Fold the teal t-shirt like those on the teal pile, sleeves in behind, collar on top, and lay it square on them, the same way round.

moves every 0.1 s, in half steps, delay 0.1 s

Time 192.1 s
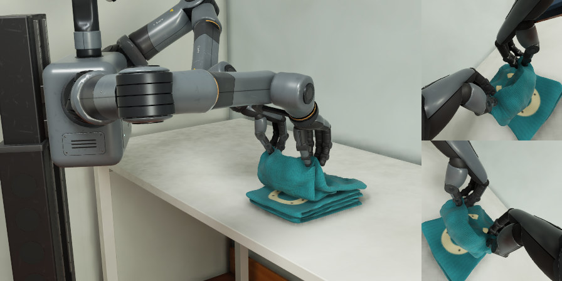C514 R556587563505599509554490584002t518542621i525560625m506560626r487553621e474532480 L537587587510599503405511471000t518457621i525442625m506442625r487449621e493501659

R521468512506500495500 L516468517501500494500
R523464514506500495500 L520466518501500494500
R524462518506500495500r500498500 L520462520503500494500
R526460520506500495500e519492514 L524460524503500494500
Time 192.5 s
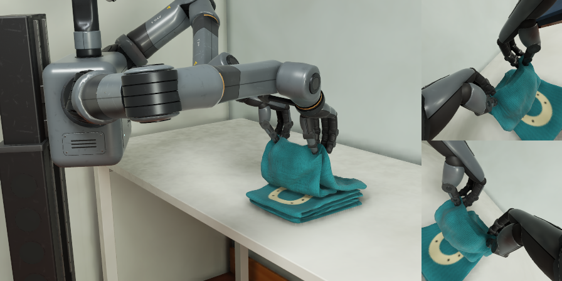C514 R560580566508599513553485583002t518542621i525560625m506560626r487553621e476532481 L541581591515599504405515472000t518457621i525442625m506442625r487449621e490498662

R530458519506500495500 L527458526501500494500
R532458521506498497500 L529458527501500494500
R532458523506500497500 L529458527501500494500e482486520
R532458523504500498500 L531458527502500496500
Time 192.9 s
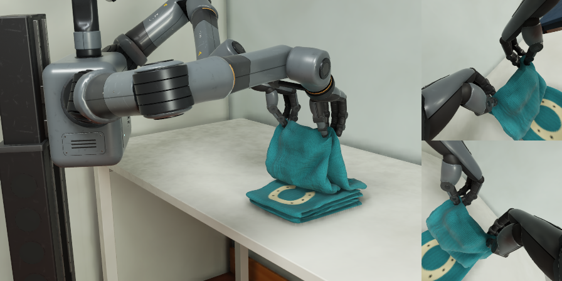C514 R567572570510598517552480583002t518542621i525560625m506560626r487552622e481531485 L547572597519598506406520472000t518457621i525442625m506442625r487449621e487496668

R532458523502500498500 L531458525502500496500
R535458525502500498500 L533460527
R535460527504500498500 L533462529500500498500
R533464527 L533464527500500498500
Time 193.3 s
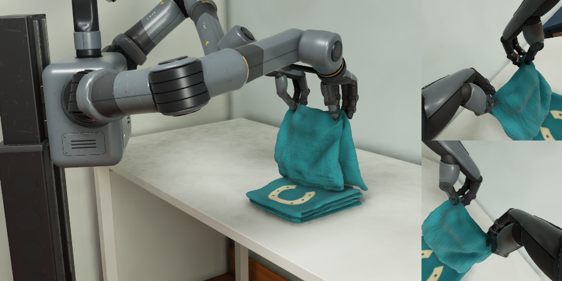C514 R575563576512597519552478582002t518542621i525560625m506560626r487552622e487530490 L554563602522597507407523472000t518457621i525442625m506442625r487449621e484494672

R531468525502500498500 L531468525502500496500
R530470521e523486530 L528470523
R528472519e521488528 L526472522e491494507
R524474520 L524476520
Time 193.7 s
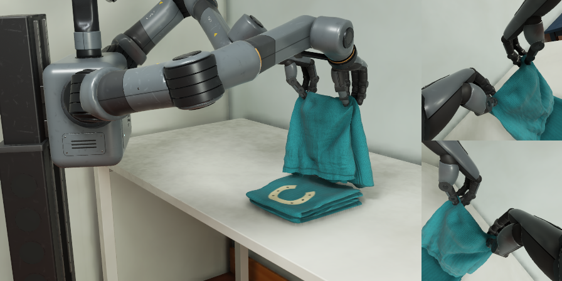C514 R581556581512597520552476582001t518542621i525560625m506560626r487552622e493529497 L561556608523597507407524472000t518457621i525442625m506442625r487449621e482494676

R520480516 L520480516
R515484513 L515486513
L509492507
R502496502
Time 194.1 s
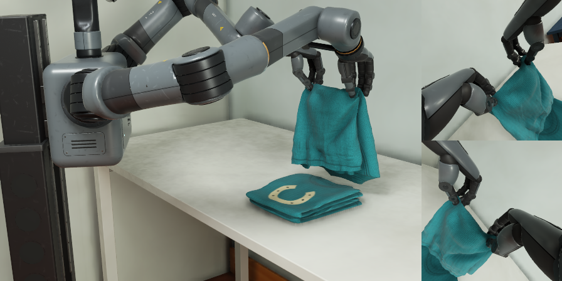C514 R585552584512597520552476582001t518542621i525560625m506560626r487552622e497528502 L565552611523597507407524472000t518457621i525442625m506442625r487449621e481493677

hold
hold
hold
hold
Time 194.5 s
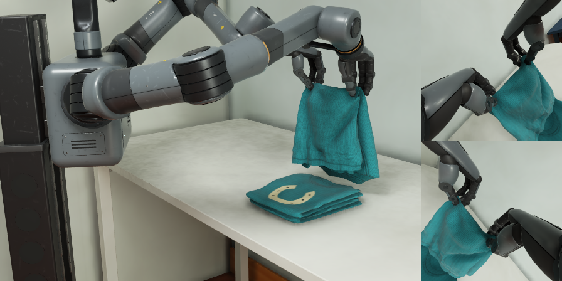C514 R585552584513597520552476582001t518542621i525560625m506560626r487552622e497528503 L565552611523597507407524472000t518457621i525442625m506442625r487449621e481493677

hold
hold
hold
hold
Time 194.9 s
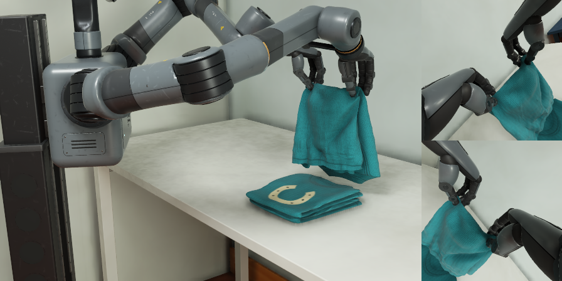C514 R585552584513597520552476582001t518542621i525560625m506560626r487552622e497528503 L565552611523597507407524472000t518457621i525442625m506442625r487449621e481493677

hold
hold
hold
hold
hold
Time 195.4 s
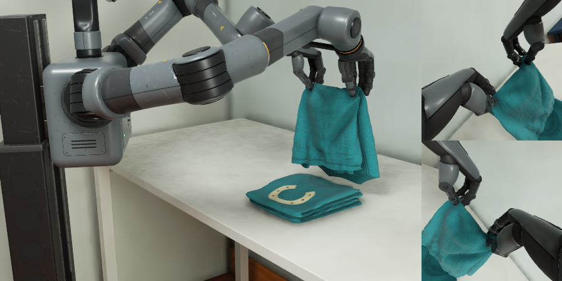C514 R585552584513597520552476582001t518542621i525560625m506560626r487552622e497528503 L565552611523597507407524472000t518457621i525442625m506442625r487449621e481493677

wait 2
R506500503 L506500503
R513500509 L513500509
R519500514502500498500 L519500514
R524498518 L522498520500500498500
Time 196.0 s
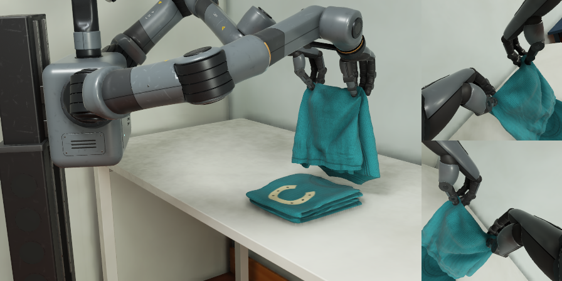C514 R587552585512597520552476582001t518542621i525560625m506560626r487552622e498528504 L566552612523597507407524472000t518457621i525442625m506442625r487449621e482494677

R524498520 L524498520
R526498520502500498500 L526500522500500498500
R528502521 L530502521500500498500
R530506521502500498500 L530504521502500496500e504504502
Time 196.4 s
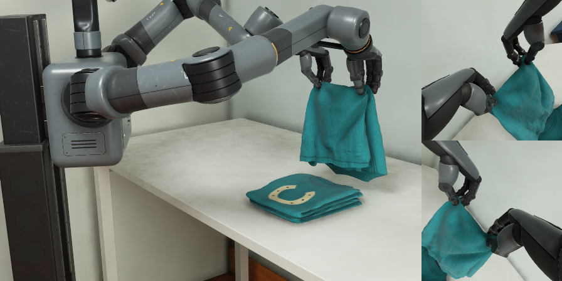C514 R592552589514597521552475582001t518542621i525560625m506560626r487552622e502529510 L572552616524597507407525472000t518457621i525442625m506442625r487449621e482495679

R530510521502500498500 L528510519
R526516518 L524516518
R515520511502500498500 L515522513500500498500
R507522505 L509522507
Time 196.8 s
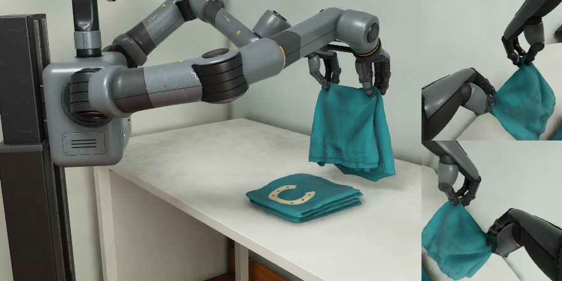C514 R598554594514596523552473581001t518542621i525560625m506560626r487552622e506531517 L578555620526596508408527473000t518457621i525441625m506442625r487449621e484497679

R502522500 L502522502
R500518500 L500518500
R500510500 L498512500
hold
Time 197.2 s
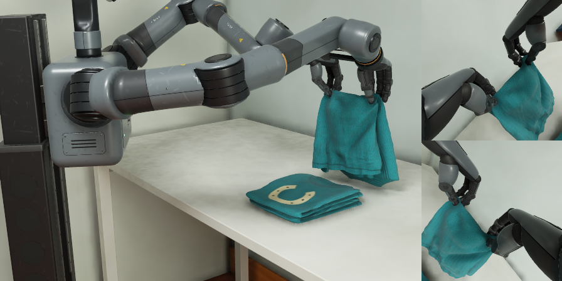C514 R599559594515596523551472581001t518542621i525560625m506560626r487552622e506533517 L579559621527596508408528473000t518457621i525441625m506442625r487449621e485499679

hold
hold
hold
L500498500
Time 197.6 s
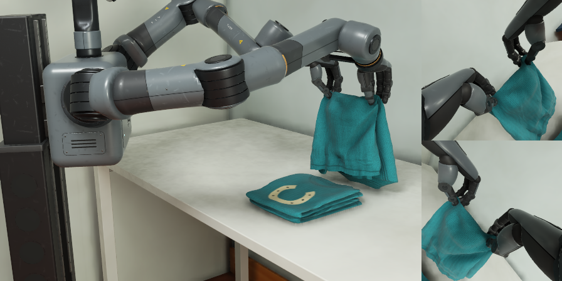C514 R599560594515596523551472581001t518542621i525560625m506560626r487552622e506533517 L579560621527596508408528473000t518457621i525441625m506442625r487449621e485499680

hold
L500496500
hold
hold
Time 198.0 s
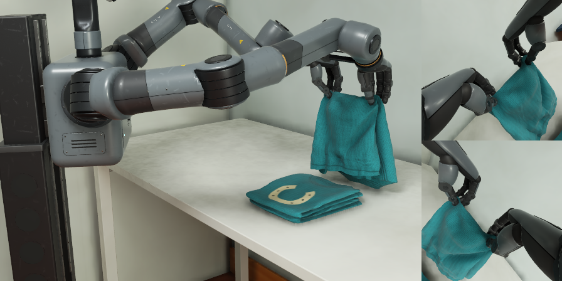C514 R599560594515596523551472581001t518542621i525560625m506560626r487552622e506533517 L579560621527596508408528473000t518457621i525441625m506442625r487449621e485499680

hold
hold
hold
hold
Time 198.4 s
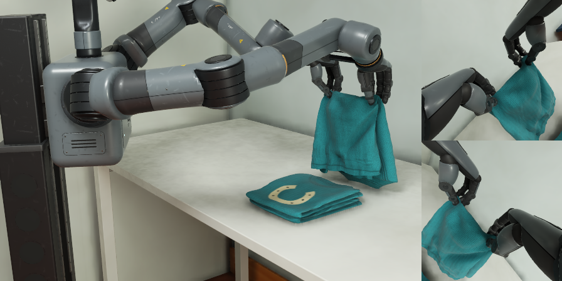C514 R599560594515596523551472581001t518542621i525560625m506560626r487552622e506533517 L579559621527596508408528473000t518457621i525441625m506442625r487449621e485499680

hold
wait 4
R494502497 L494502497
R487504491 L487504491
R483506486e490494475 L481504488
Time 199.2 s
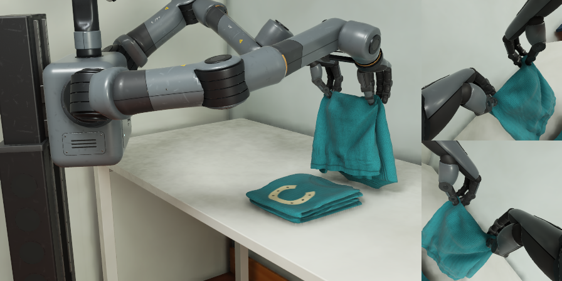C514 R599560594515596523551472581001t518542621i525560625m506560626r487552622e506533517 L579560621527596508408528473000t518457621i525441625m506442625r487449621e485499680

R478506484 L478506484
R476506484 L476508484
R476510482 L476510482e497492490
R474512480 L474510480
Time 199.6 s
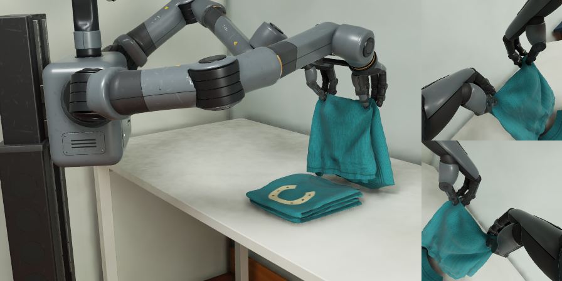C514 R595561591515596523551472581001t518542621i525560625m506560626r487552622e503533510 L574561618527596508408528472000t518457621i525441625m506442625r487449621e485499679

R470514479 L470512479
R468514477 L467512475
R467514475502500500500 L467514475502500498500
R467516475504500500500 L467516475
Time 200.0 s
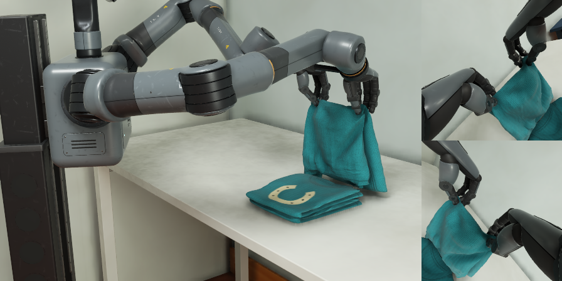C514 R589564586515596523551472581001t518542621i525560625m506560626r487552622e499534503 L568564613527596508408528473000t518457621i525441625m506442625r487449621e485498677

R467518473 L465518473502500498500
R465520473504500500500 L465522473502500498500
R465522473504500498500 L465522473500500496500e506496481
R465526475 L465524475500500496500
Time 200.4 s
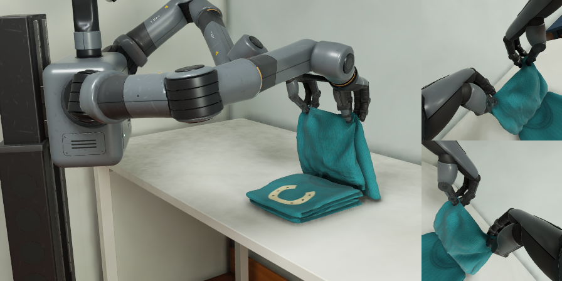C514 R582568581516595526551470580001t518542621i525560625m506560626r487552622e492535494 L561568608529595509409530473000t518457621i525441625m506442625r487449621e486498675

R467528475502498500500 L465528475
R467532475502500500500e469498473 L467532475502500498500
R467534475502500498500 L467534475
R467534475504500498500 L468536477502500498500
